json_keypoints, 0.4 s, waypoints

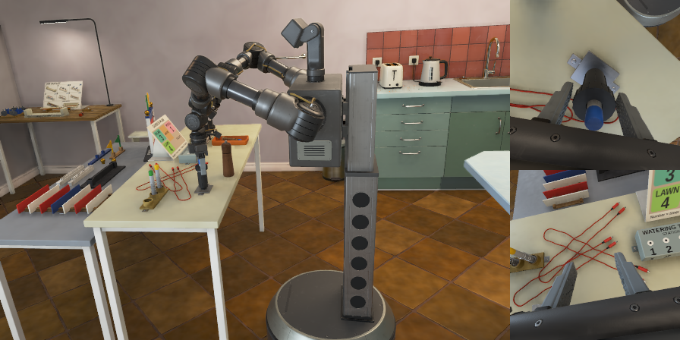R 610 -197 223, 68 8 -73, 12 -99 0, 54. L 519 6 93, 0 -1 -100, -46 89 0, 60. Base. Camera -52 1531 682, 21 -91 -35, -98 -20 -6
{"right": {"points": [528.4, -207.1, 311.4, 605.2, -160.6, 223.6, 613.8, -234.0, 223.3]}, "left": {"points": [518.5, 6.4, 213.2, 500.0, 41.4, 93.0, 537.0, -29.7, 93.4]}, "base": [0.0, 0.0, 0.000]}

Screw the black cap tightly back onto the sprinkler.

{"right": {"points": [528.7, -206.9, 311.2, 605.5, -160.5, 223.4, 614.0, -233.8, 223.1]}, "left": {"points": [519.5, 6.7, 213.1, 479.6, 12.3, 93.2, 558.8, -0.6, 93.0]}}
